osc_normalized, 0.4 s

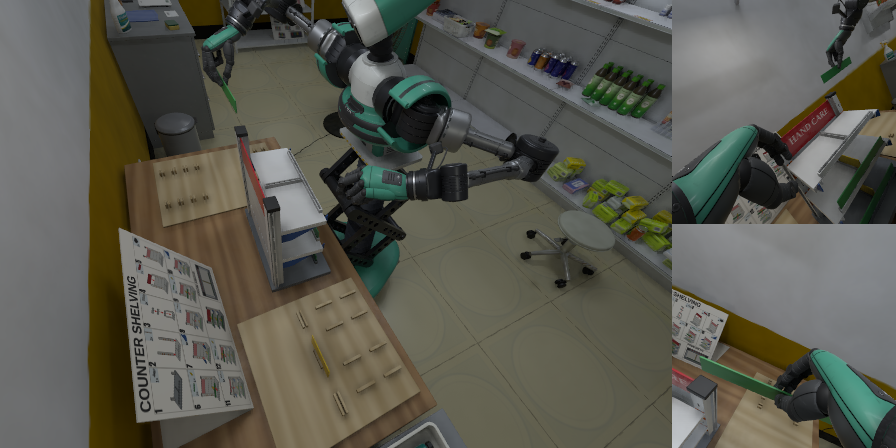R 467 -138 1165, 10 27 -96, 100 -3 9, 0, tips 14 40 124, 23 53 125, 6 54 125, -10 43 56, -22 42 51. L 302 348 1098, 34 -40 -85, -75 43 -51, 28, tips 15 -25 125, 24 -68 126, 6 -69 126, -10 -40 66, -21 -39 60. Base. Camera 602 772 1582, -35 -56 -75, -89 44 9

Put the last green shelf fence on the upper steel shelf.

[-0.264, 0.616, 0.011, 0.006, 0.007, -0.018, 1.00, 0.000, 0.000, 0.000, 0.000, 0.000, 0.000, 0.000, 0.000, 0.000, 0.000, 0.000, 0.000, 0.000, 0.000, 0.000, 0.000, 0.000, 0.000, 0.000, 0.000, 0.000, 0.41, 0.000, 0.000, 0.000, 0.000, 0.000, 0.000, 0.000, 0.000, 0.000, 0.000, 0.000, 0.000, 0.000, 0.000, 0.000, 0.000, 0.000, 0.000]
